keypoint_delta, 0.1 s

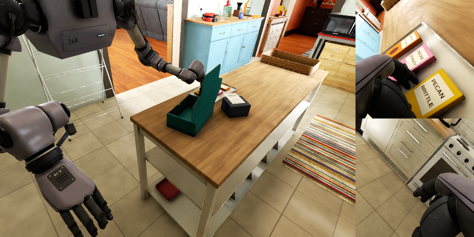R -191 435 238, 0 100 0, 85 0 -52, 96, tips 15 -12 123, 26 105 124, 5 106 125, -16 106 122, -40 102 103. L 199 574 1085, 0 100 0, -64 0 -77, 75, tips 15 -2 125, 25 -92 126, 5 -91 125, -15 -92 122, -37 -92 108. Base. Camera 592, 3 58 81, 100 -5 0

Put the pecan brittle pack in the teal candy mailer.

R500500500 L499503500496499495502500502t500500500i500500500m500499501r500500500l500500500 B500500500
